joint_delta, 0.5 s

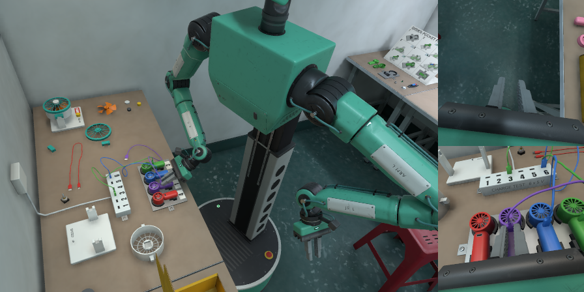R joints -8 36 -69 105 -53 -78 -73, 305 -210 53, 79 -27 -55, -31 -95 2, 11. L joints -12 79 -65 140 -3 -90 -29, 166 438 192, 20 51 -84, 93 -37 -1, 22. Torso joints 846. Base. Camera 795 531 1126, -54 -49 -69, -73 67 9

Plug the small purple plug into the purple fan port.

R500503503512511499492489 L500501500501500500500500 B500500500
